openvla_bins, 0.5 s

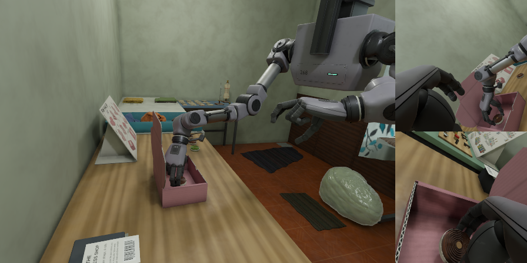R -73 187 797, -5 95 31, -20 30 -93, 49, tips 15 13 124, 23 78 125, 5 76 125, -12 43 56, -28 40 51. L 250 -7 581, -55 67 49, 70 69 -15, 72, tips 15 -3 124, 24 -90 125, 5 -90 125, -11 -40 66, -27 -38 59. Base. Camera 1256, 6 -95 -31

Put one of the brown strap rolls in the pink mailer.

127 148 134 128 128 128 90 127 128 129 128 128 128 128 128 128 128 128 128 128 129 128 128 128 128 128 128 128 191 128 128 128 128 128 128 128 128 128 128 128 128 128 128 128 128 128 128
